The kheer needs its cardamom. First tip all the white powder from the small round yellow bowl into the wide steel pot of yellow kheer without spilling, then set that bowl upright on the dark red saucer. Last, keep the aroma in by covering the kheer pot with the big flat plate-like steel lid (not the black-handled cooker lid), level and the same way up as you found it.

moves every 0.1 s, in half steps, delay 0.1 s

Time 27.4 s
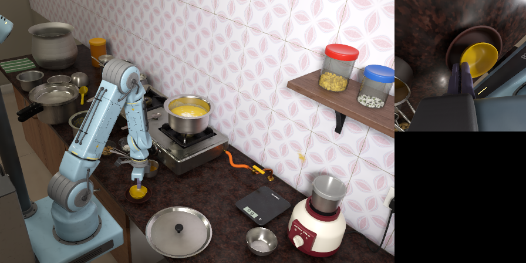C534 R456761537500597475501475403003e445634529

hold
R500500500500500500540
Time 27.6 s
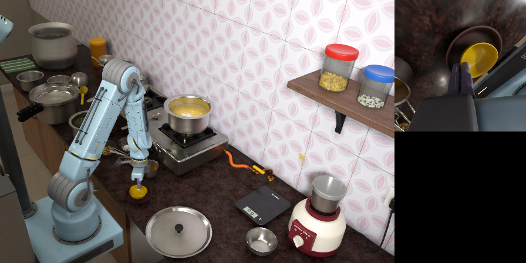C534 R456761537500597475501475403003e445634529

R499500502500500500540
R499500502500500500540
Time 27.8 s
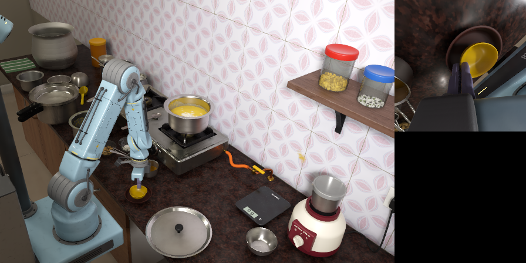C534 R456761537500597475501475403006e445634529

R500500500500500500533
hold
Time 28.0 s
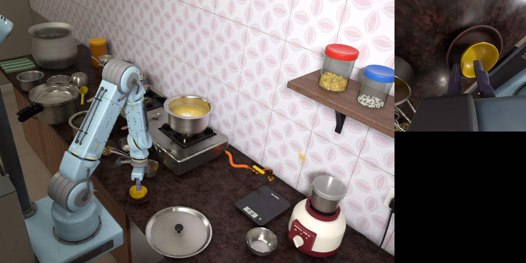C534 R456761537500597475501475403030e445634529

hold
hold
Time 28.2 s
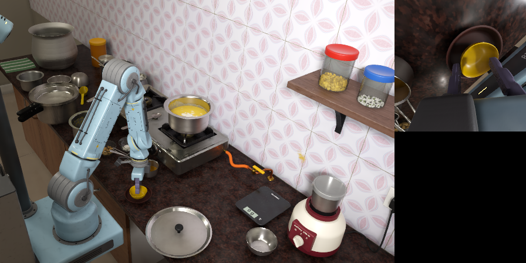C534 R456761537500597475501475403050e445634529

hold
R499498502
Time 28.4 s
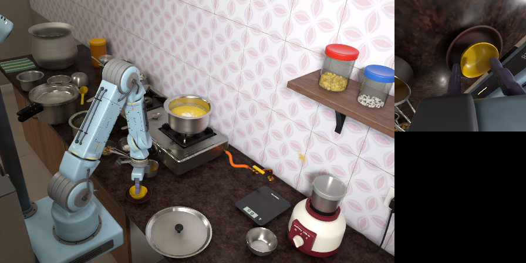C534 R456761537500597475501475403050e445634529

R500492504
R500484504
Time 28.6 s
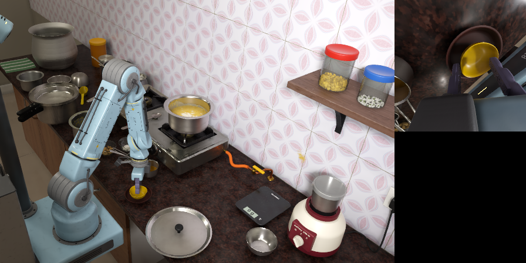C534 R456761537500597475501475403050e445633529

R506470500501502498500
R515462495501508498500
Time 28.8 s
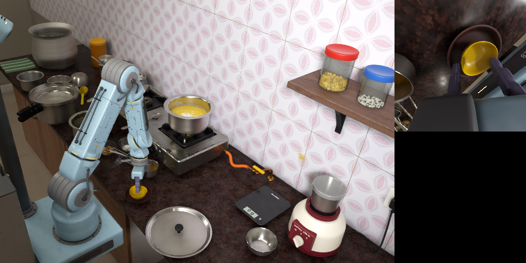C534 R456759538500597475501475403050e445632528

R529460479503516497500
R544462461505522493500
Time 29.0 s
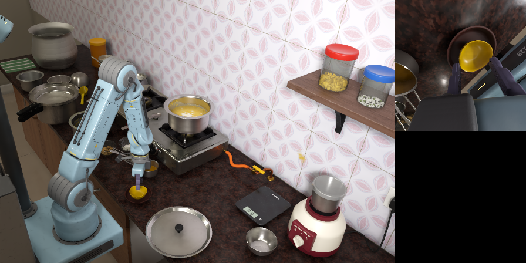C534 R457755538500597476498476403050e444630524

R558466441506528489500
R565474428506532489500
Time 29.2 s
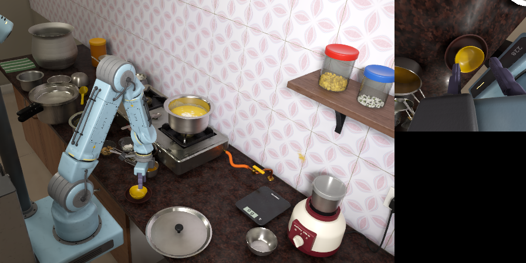C534 R462751533501597477490478403050e443627518

R569478423507534488500
R570482421505536487500
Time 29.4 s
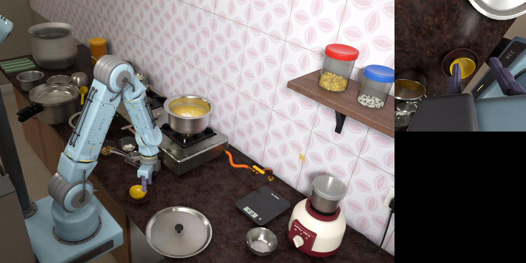C534 R469748526502598480477481405050e444624512

R572490422505536487500
R573500423507536488500
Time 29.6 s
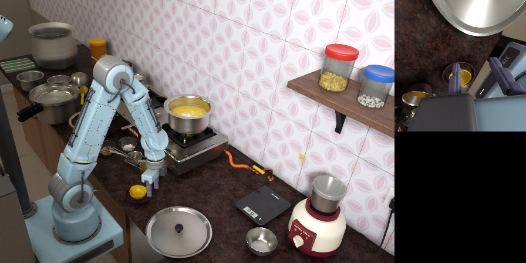C534 R476746517504598481464484408050e445623507

R572508422507536488500
R569516423505536487500
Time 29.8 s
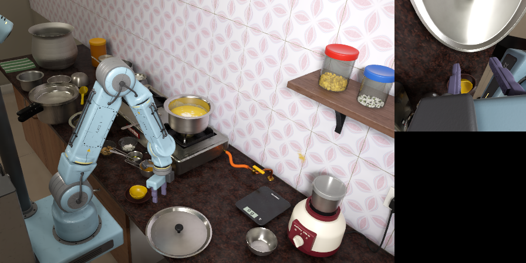C534 R484746509506598483451488414050e448623503

R568520425505534487500
R564522432506530489500
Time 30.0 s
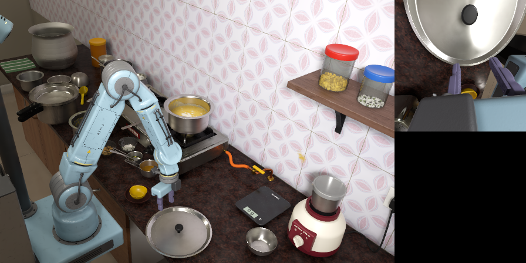C534 R492747500508598484439493421050e452624501

R551524444505526491500
R535524464502518494500
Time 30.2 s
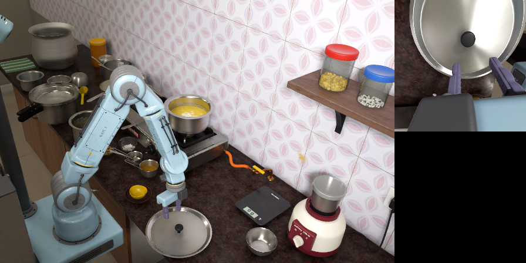C534 R499750493511598486430497428050e458626498

R518520481500510496500
R507514492
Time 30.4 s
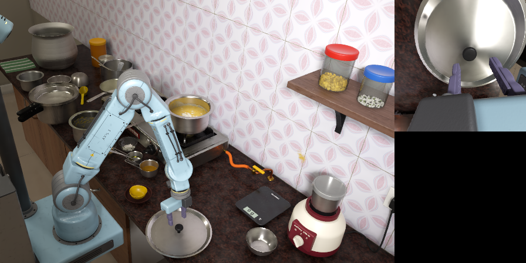C534 R503752488512598486425499434050e462629496

R501506498
hold
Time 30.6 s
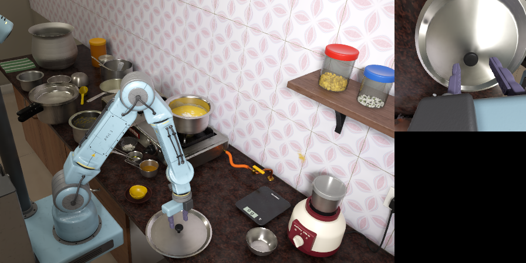C534 R504754487513598486424500435050e464630497

hold
hold
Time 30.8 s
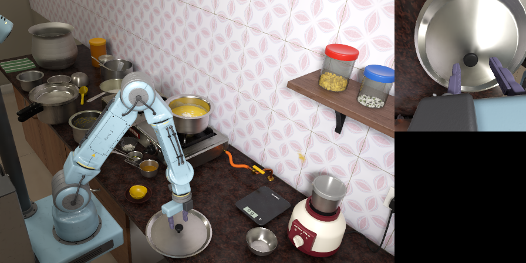C534 R504754487513598485424500435050e464630497

hold
hold
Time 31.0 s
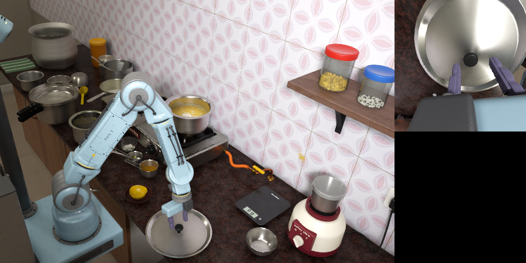C534 R504754487513598485424500435050e464630497

R499506502
R497512501
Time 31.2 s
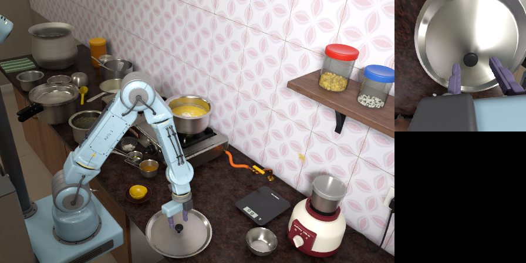C534 R504754487513598485424500435050e464630497

R497522501
R498528499
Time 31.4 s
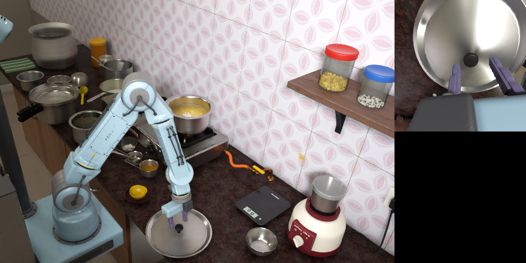C534 R504755487513598485424500435050e465631498

R498530499502500501500
R498526499
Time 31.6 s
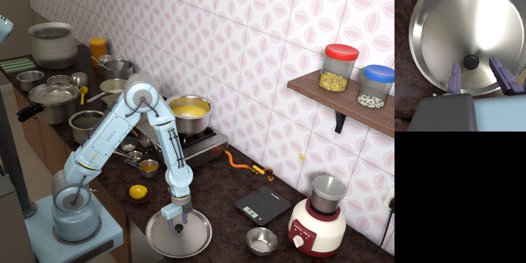C534 R503758487513598485424500435050e467633499

R498520499
R499512502
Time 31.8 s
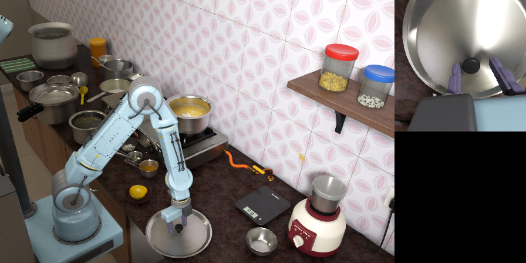C534 R503761487512598486424500435050e470635500

hold
R500502500
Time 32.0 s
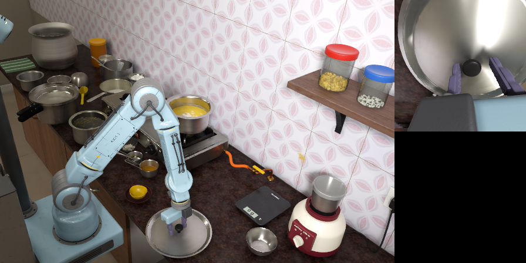C534 R503763487512598486424500435050e471636500

hold
hold
